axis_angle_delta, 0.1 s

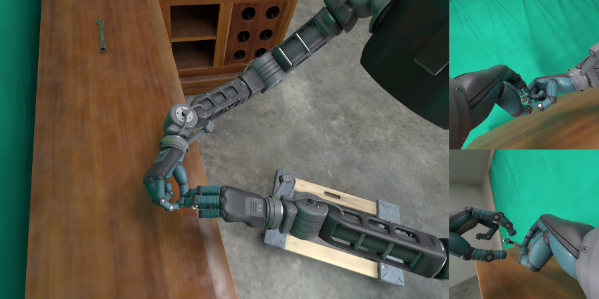R 736 -96 1056, 26 87 -41, 82 3 58, 0, tips 18 35 106, 20 50 107, 6 45 63, -10 43 56. L 697 -80 1083, 58 -59 -56, -50 29 -82, 30, tips 15 -24 124, 24 -69 125, 6 -69 125, -10 -40 65. Base. Camera 827 66 1629, -40 -33 -85, -78 62 13

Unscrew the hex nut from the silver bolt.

right position: 0.0 -0.1 -0.1; rotation: -0.05 1.00 0.09 0.1; thumb: 0.3 1.8 -0.9; index: 0.5 -2.0 -2.0; middle: 0.0 0.0 0.0; ring: 0.0 0.0 0.0
left position: 0.1 0.1 0.1; rotation: 0.58 -0.59 -0.56 14.8; thumb: 0.0 0.0 0.0; index: 0.0 0.0 0.0; middle: 0.0 -0.1 0.0; ring: 0.0 0.0 -0.1
base: 0.0 0.0 0.0
